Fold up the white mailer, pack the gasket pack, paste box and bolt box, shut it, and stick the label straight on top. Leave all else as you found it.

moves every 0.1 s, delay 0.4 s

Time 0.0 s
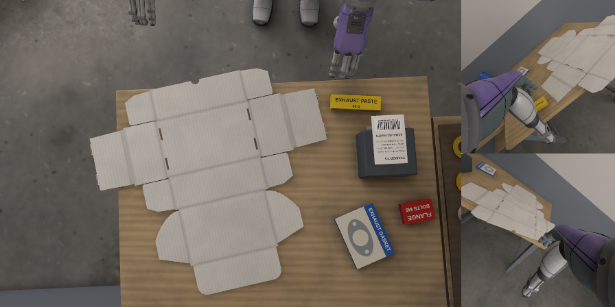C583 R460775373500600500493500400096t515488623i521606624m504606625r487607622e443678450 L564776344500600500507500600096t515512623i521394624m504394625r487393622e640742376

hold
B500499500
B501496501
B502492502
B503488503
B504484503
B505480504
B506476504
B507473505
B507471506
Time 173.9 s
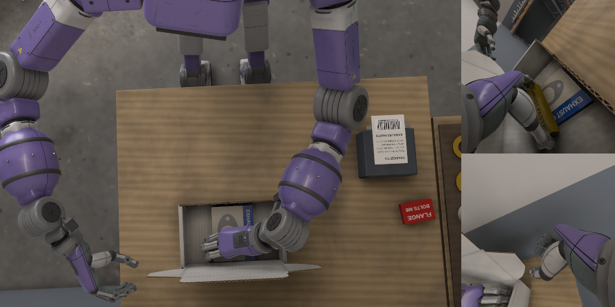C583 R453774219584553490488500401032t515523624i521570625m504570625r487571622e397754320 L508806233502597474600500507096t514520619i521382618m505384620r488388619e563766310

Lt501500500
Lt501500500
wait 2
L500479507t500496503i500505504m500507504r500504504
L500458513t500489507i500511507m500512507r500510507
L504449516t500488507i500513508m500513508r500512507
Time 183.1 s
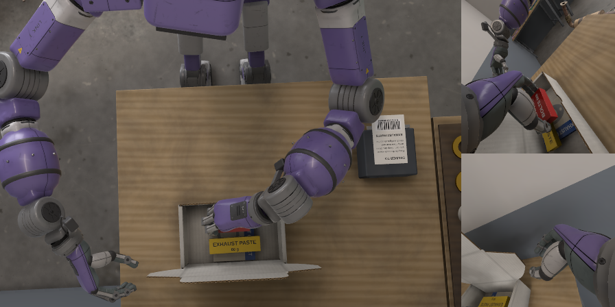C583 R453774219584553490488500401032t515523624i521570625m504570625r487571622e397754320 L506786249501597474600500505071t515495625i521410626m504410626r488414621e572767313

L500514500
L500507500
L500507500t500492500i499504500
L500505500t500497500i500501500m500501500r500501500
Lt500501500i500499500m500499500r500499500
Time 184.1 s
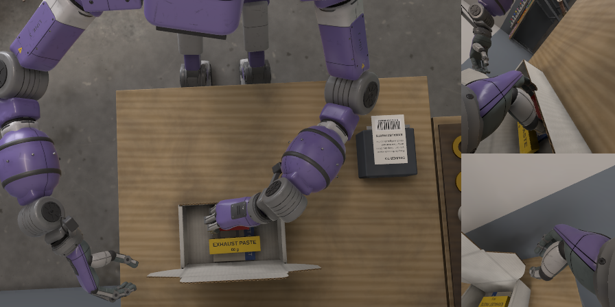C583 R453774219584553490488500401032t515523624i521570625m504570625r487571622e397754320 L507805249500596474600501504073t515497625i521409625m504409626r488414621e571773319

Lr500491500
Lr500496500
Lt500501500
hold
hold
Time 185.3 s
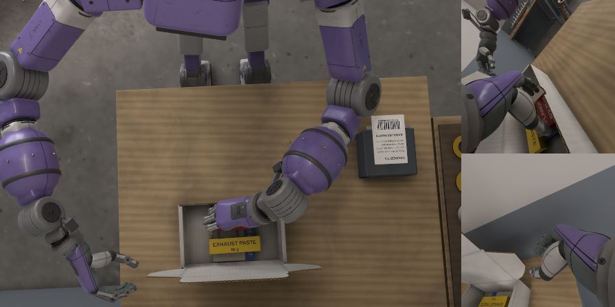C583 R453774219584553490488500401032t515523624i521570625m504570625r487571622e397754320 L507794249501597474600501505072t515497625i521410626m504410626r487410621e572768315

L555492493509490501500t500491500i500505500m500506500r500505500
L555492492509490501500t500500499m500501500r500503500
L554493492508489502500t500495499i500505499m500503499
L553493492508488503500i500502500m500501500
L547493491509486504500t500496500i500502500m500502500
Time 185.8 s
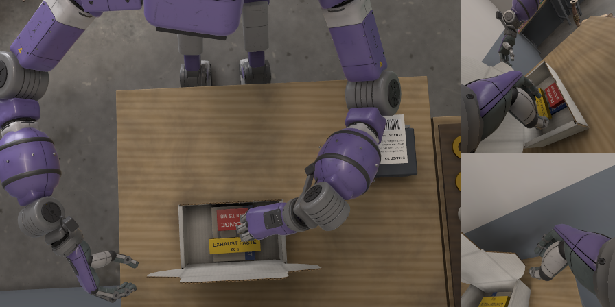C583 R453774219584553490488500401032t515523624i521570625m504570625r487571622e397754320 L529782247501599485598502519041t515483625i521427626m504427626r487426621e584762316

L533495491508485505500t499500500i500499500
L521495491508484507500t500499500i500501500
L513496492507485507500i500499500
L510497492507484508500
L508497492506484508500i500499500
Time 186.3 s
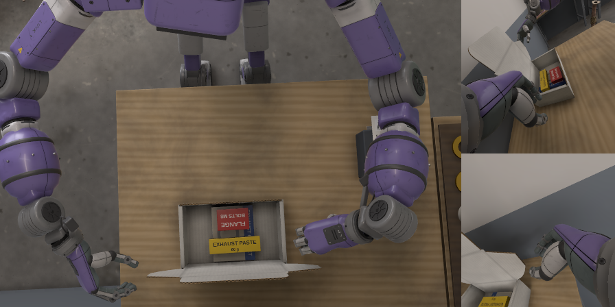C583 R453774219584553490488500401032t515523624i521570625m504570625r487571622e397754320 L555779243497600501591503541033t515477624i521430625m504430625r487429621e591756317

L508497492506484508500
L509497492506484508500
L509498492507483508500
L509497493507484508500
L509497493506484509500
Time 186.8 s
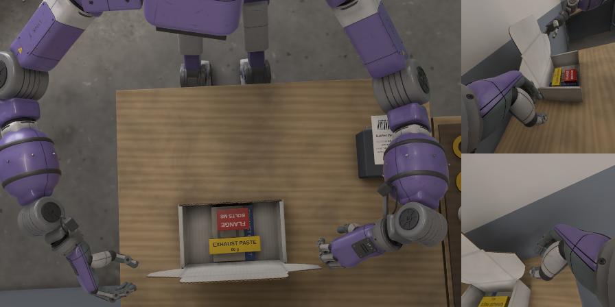C583 R453774219584553490488500401032t515523624i521570625m504570625r487571622e397754320 L561776239481598510575508565032t515477624i521429625m504430625r487429621e592755317

L509497493506484509500
L509498493507484508500
L508497493507484508500
L508497493506484508500
L508497494506484508500
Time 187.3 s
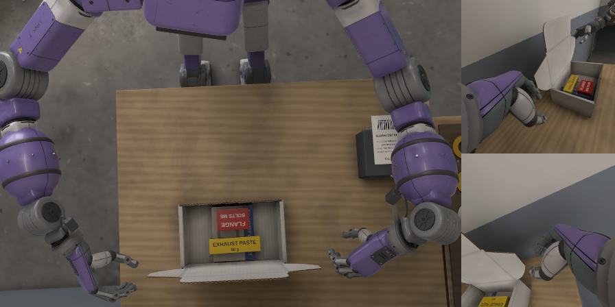C583 R453774219584553490488500401032t515523624i521570625m504570625r487571622e397754320 L565775235462591513551509585032t515476624i521429625m504430625r487429621e593756318

L508498494506484509500
L505499494505484510500
L501500494504485511500
L496502495502486512500
L492503496500486513500
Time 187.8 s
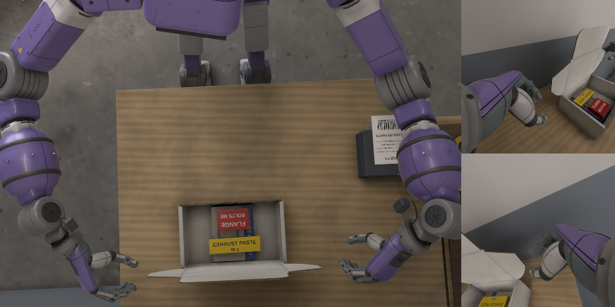C583 R453774219584553490488500401032t515523624i521570625m504570625r487571622e397754320 L569773232445583510523503597032t515476624i521429625m504430625r487429621e593757320

L490504497499486514500
L489504497499486514500
L489504496499487513500
L491503497499489512500
L494502498499493508500
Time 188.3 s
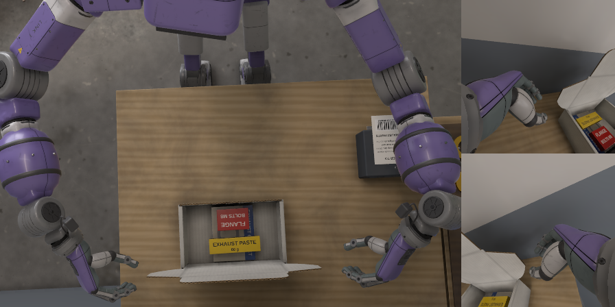C583 R453774219584553490488500401032t515523624i521570625m504570625r487571622e397754320 L567773228427569497496501600032t515476624i521429625m504430625r487429621e591765325

L497501499500496503500
hold
hold
hold
R513500502 L488500499
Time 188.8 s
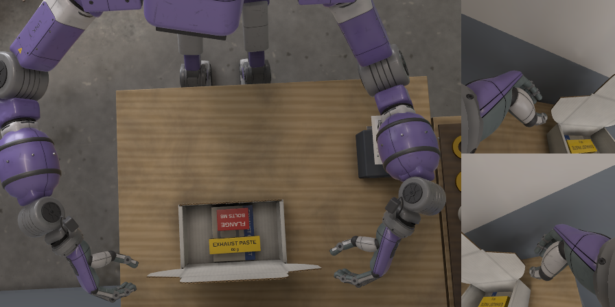C583 R453774219584553490488500401032t515523624i521570625m504570625r487571622e397754320 L562774226418553481477500597032t515476624i521429625m504430625r487429621e587772330

R525500504t500502500i500497500m500498500r500496500 L477500498t500499500i500503500m500503500r500502500
R528500504t500504500i500495500m500495500r500495500 L474501498t500496500i500505500m500505500r500504500
R523500502 L478500499m500504500r500504500
R521500501t500503500 L478500499r500504500
R519500501t501506499i500496499m500499499 L480499499t500498500i500502500m500501500
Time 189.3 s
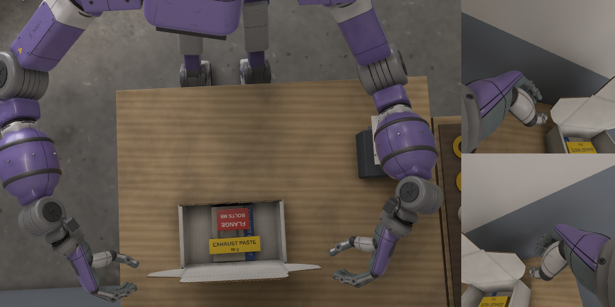C583 R457774219584553490488500401032t515523624i521570625m504570625r487571622e397754320 L559774226418553481477500597032t515476624i521429625m504430625r487429621e586773330

R512500501t500500501i500499500m499500500 L488500499t500491498i500506499m500503499
Rt500502500i500498500m500499500 Lt500501500i500501500m500501500
Rt501509498i500494499m500497500 L500500500500500501500t500501501i500499500m500499500
R500500500t500502500i500498500m500498500r500496500 Lt500502501i500501500m500502500r500502500
Rt500502500i500496500m500496500r500494500 Lt500497501i500504500m500505500r500504500
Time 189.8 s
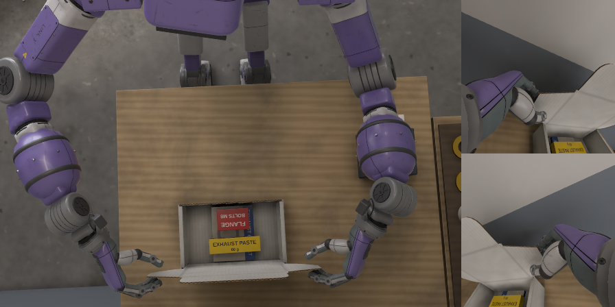C583 R468774220584553490488500401020t515529624i521564625m504565625r487566622e400755318 L547774225418553481477500597023t515472624i521435625m504435625r488434621e582775329

Rt499500502i500498501m500496501r500494500 Lt500495500m500505500
Rt500502501i500496501r500494499 Lt500495500i500504500m500505500r500504500
Rt500503500i500495500m500495500r500494499 Lt500495500i500504500m500505500r500504500
Rt500505500i500494500m500494500r500494500 Lt500496500i500504500m500505500r500504500
Rt500505500i500493500m500494500r500495500 Lt499496500i500504500m500505500r500504500
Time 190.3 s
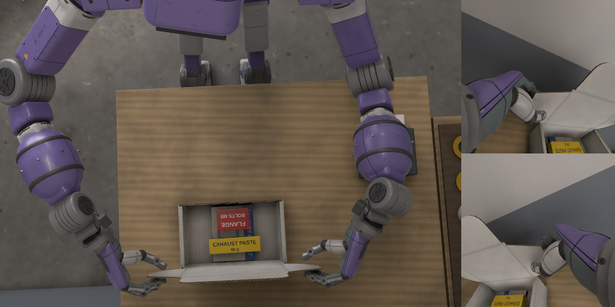C583 R468774220584553490488500401013t515532624i521560625m504562625r487562622e400755318 L547774225417553481477500597016t515470624i521439625m504439625r488437621e581775329

Rt500504500m500494500r500501500 Lt499495500i500505500m500505500r500504500
Rt500501499i500498499m500499499r500498499 Lt500495500i500505500m500500499r500504500
Rt502517493i499491495m500496497r501497499 Lt500499499i500502500m500501499r500505500
Rt504532485i498483491m501492495r501495498 Lt502484493i499507496m501506497r500502499
Rt506540477i498477488m501488494r501494498 Lt504469484i498515491m501510495r501505498
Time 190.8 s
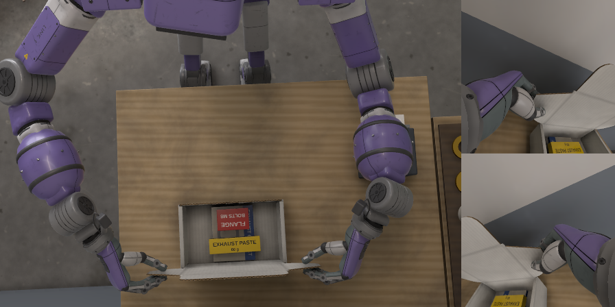C583 R468774220584553490488500401001t515537625i521553626m504554626r487555622e400755318 L547774225417553481477500597004t515463624i521445625m504445626r487443621e581775329

R500500501500502500500r501494497 L500500501500499500500t506460476i498521488m501513494r501506497
R500500505501508501500i496476488m501488494 L499500505500492499500t506462478r501505498
R501501510501515501500i497475486 L499501510501485498500t506463478
R502500513501518501500t505537478m500488493 L497500513501482499500
R503500513501519501500i497475486 L495500512501481499500m500512493
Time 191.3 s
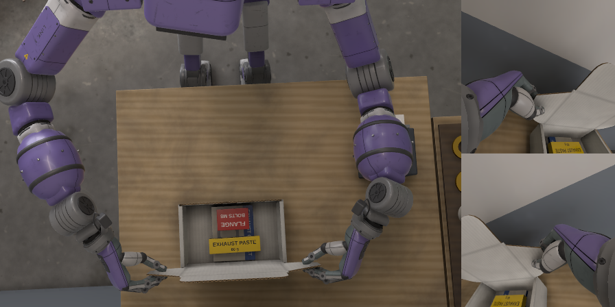C583 R469774220584553490488500401000t515540624i522552625m504553625r488554621e400755318 L547774225417553481477500597000t515460623i517448624m504447625r488446621e581775329

R505500512501520502500 L493500511501481499500r501505498
R507501512501520502500 L492500512501481499500
R509501512501520501500 L490500512501481499500
R510501512501519501500e525523501 L489500511502481499500e468513507
R512502512502519501500e527520497 L487501510502481499500e477508504
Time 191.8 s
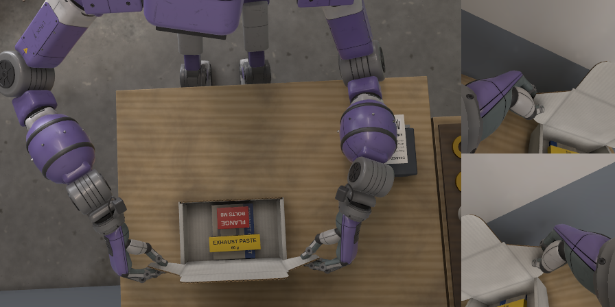C583 R469774225577555468462500408000t515540623i521551625m502552625r488554621e400762325 L546774229427555459451500587000t516459623i521448624m505447625r488446621e575784338

R514502512502519501500 L485501509502481499500e485504502
R518503512500518499500 L482502509499482501500e484504503
R521504511496517497500r500497499 L478503508496483504500e480506506
R524505510494516495500 L475505507493484505500e481506506
R525506508492515494500 L474505504491485505500e485504505
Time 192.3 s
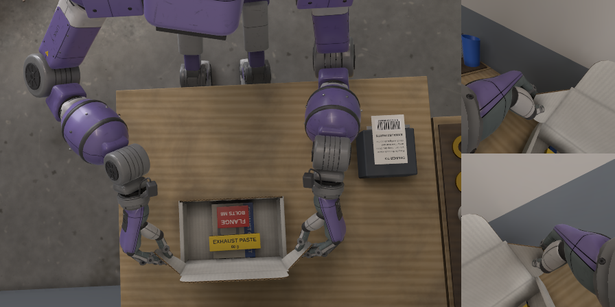C583 R472773230560557444431500427000t515540623i521552625m502552625r488553621e413774326 L543774235447558438424500565000t516459623i521447624m505447625r488447621e563789342

R519509508490510493500i498473485m503491495r500499500 L482508505489491506500t502464479e498503510
R513512510488504492500t503537478i498473486 L487511508487496506500e510503517
R509514511487500492500 L490513510486499506500e515503520
R508515511487500493500t503536479i498471485r500498499 L492514509486500506500e514502519
R506518510488501493500 L494517509486500506500e511502518
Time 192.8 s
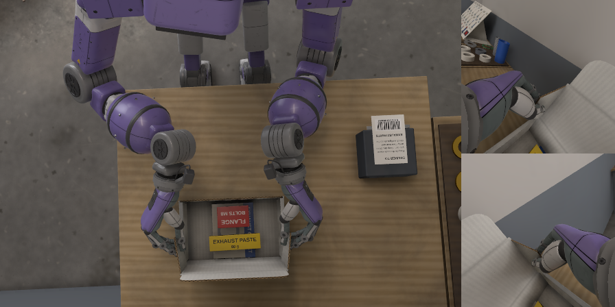C583 R479774234542546422412499452000t517540624i521554626m502551624r488550619e429784329 L535774238467547418407501537000t518459623i521446625m505447624r489450619e556792346

R505519509489502493500 L495518508487499506500e503503517
R504520508490503494500 L496519507489498505500t502465480r500503499e496504516
R503520507492503495500t503537479i498473485m500489495r501495498 L496518506492497504500e492503513
R504516504496501497500 L496514503495498503500
R503511501499499499500 L497509500i498521490r501506497
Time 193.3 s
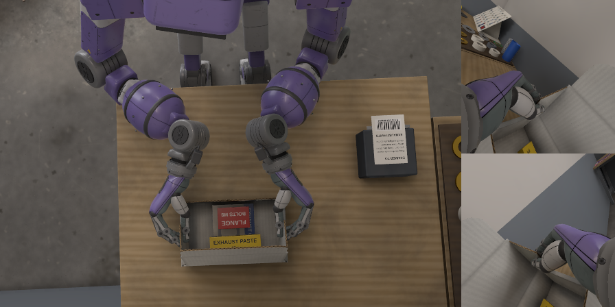C583 R479779239539521410408499460000t516540624i521553626m504553624r487551620e431789341 L534779243471521406404502530000t517459623i521446625m505446624r489449620e561793356

Ri498475486r501493497
hold
hold
R503504499t501521491i499487494m502494497r501497498
R503502499t500501500i499500500m500499500r501500500
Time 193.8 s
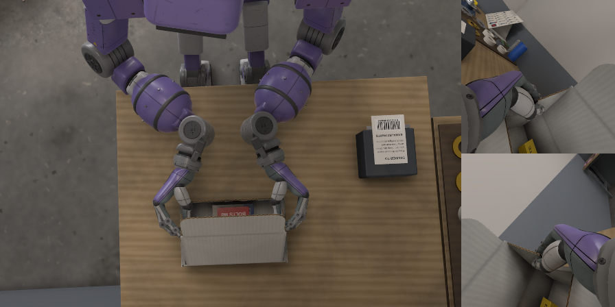C583 R479783242535507407406499465000t515539624i521552625m502553625r487552621e433791345 L534784246476507403403500524000t516460623i521447624m505447625r488448621e558794360

R503499498t500499500i500501500m500501500r500501500
R503497499t500499500i499501500m499502500r500502500
R502497500t500499499i500501499m500502499r500503500 Lt502464480i498520490r500507496
R500498504t500501499i500499499m500500499r500500499
R495497521501499501500t500495500i500505499m500506500r500506500
R490495536502498503500t500489500i500512499m500512500r500510500
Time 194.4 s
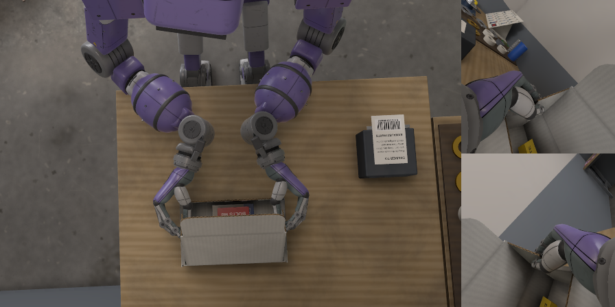C583 R479782242536508407407499464002t515537624i521554626m502554625r487552621e433791345 L534783246476507403403500524000t516460623i521448625m505447625r489448621e558794360

R485493529504496509500t500484501i500520499m501518500r500516501e469493518 Lt501463479i497518491
R481490510505494514500i500515500m502514500
R480489498506492517500i500507500m502507500r500510501 L498505499
R481489496506492517500t500497500i500501501
R482489497506492517500
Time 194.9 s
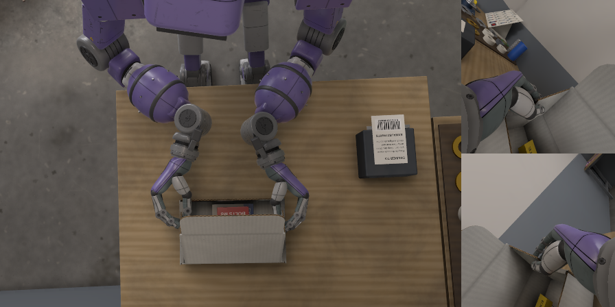C583 R477780252538512408408497462017t515531624i521562625m502563625r487561621e425790353 L534783245475507403403500525000t516460624i522448624m505447624r488449620e558794360

R483488496506492517500e466475488
R487483494507492517500m500500501
R492478490507492517500
R496475488506492517500
R498472485506492517500
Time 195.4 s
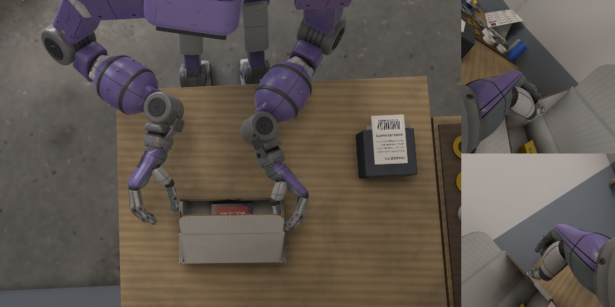C583 R467775252543533416418476448038t515521624i521574626m504573625r487573622e407780349 L534784245475507403403500525000t516460624i522448624m505447624r488449620e558794360

R499471485506491517500e487472469 Lt501464479r501507496
R501471485507491517500e490471469
R504471486507492517500e496474468
R508474487506492516500e503478468
R516476488506492517500
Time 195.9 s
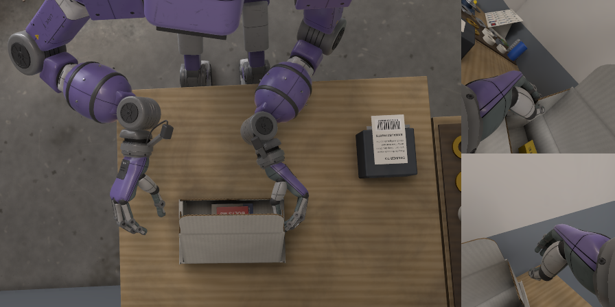C583 R464764247541555427437460434038t515520624i521574626m504574626r487573622e398767335 L534784245475507403403500525000t516460624i522448624m505447624r488449620e558794360

R523476489506492517500
R528476490507491517500
R530478491507491516500
R537481493506492516500
R545486496505493515500e542480461
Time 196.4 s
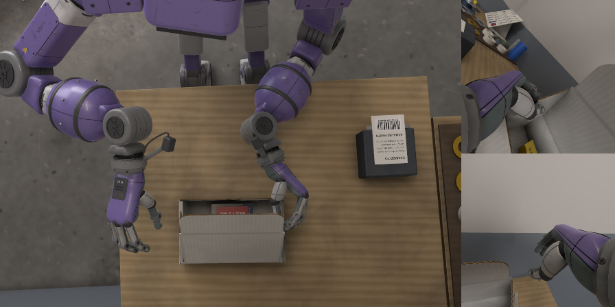C583 R468750241530574440462452421038t515520624i521574626m504574626r487573622e401756317 L534784245475507403403500525000t516460624i522448624m505447624r487450619e558794360

R553492499505494513500e548483465 Lt500464479r502508496
R556498502504495510500e551488472
R559501503503496508500e554490477
R559502503503496508500e554489482
R555502503503496508500e551488487
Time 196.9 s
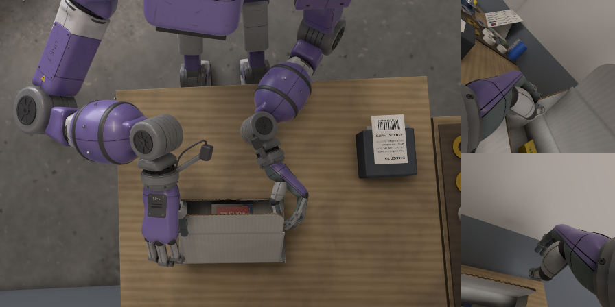C583 R487741238515587452488454412038t515520624i521574626m504574626r487573622e421746297 L534784245475507403403500525000t516460624i522448624m505447624r487450619e558794360

R551502504502496507500e548488491
R534501503501497504500
R516500501
R503501499501500500500
hold
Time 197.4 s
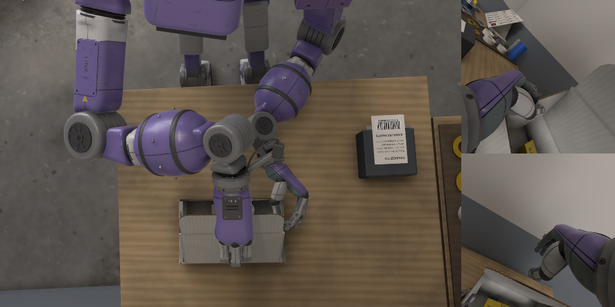C583 R517742240504591459501459409038t515520624i521574626m504574626r487573622e449740288 L534784245475507403403500525000t516460624i522448624m505448624r488449619e558794360

hold
R499506509500501500500
R497513518500502500500
R498518521500502500500
R499521518
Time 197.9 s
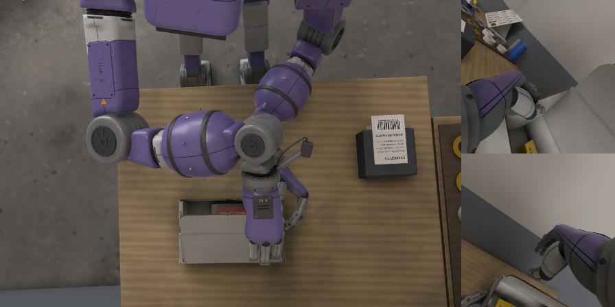C583 R523742240502592460504460409038t515520624i521574626m504574626r487573622e453739288 L534784245475507403403500525000t516460624i522448624m505448624r488450619e558794360

R500525513t500498500
R499528508500500500500e494513506
R499529501498500500500t500493501
R499530494496500500500t500491502 Li497516492
R500530489497500501500t500490502
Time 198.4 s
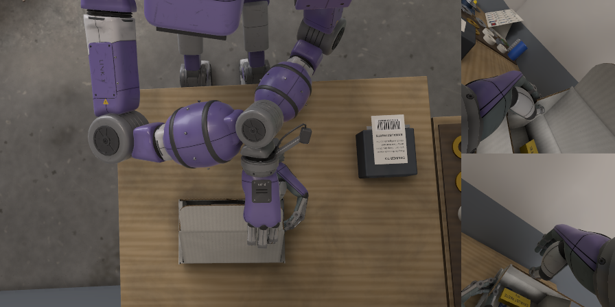C583 R523749249501591459502459409034t515525624i521574626m504574626r487573622e452746290 L534784246475508403403500525000t515460624i522449624m505448624r488449619e558794360

R500528486i500499500m500499500r500499500
R499521487503500500500
R499515488508500500500t500496500 L499501499t499471486i497512494m500509496r501506497
R499511489511500500500 L499500499t499490497i499504499m500503499r500502499
R500509490510500500500t500500499e503495497 L499498499t500501500i500499500m500499500r500499500
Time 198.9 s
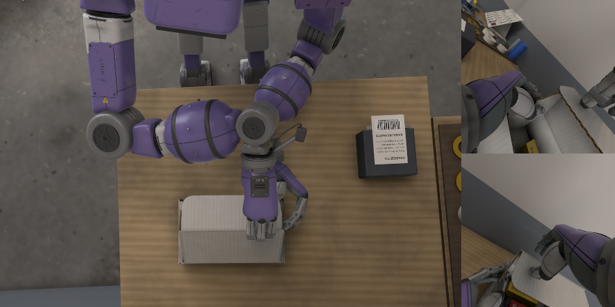C583 R523762247501590456502456410037t515521625i521574626m504574626r487573622e449752293 L534784246475508403403500525000t516460624i523449624m505448624r488449619e558794360

R499507493506500500500t500502500 L499497499t500501500i501499500r500499500
Rt500503500 L500496500t500501499i501498499m500498499r500498500
Rt500504501 L500496501t500502499i501498499m500498499r500497500
Rt501505499i500496499m500498499r500496500 L500498506t500505500i500494500m500494500r500494500
Rt501507499i500495499m500497499r500494500 L501500524t500510501i500488501m499489501r500488501
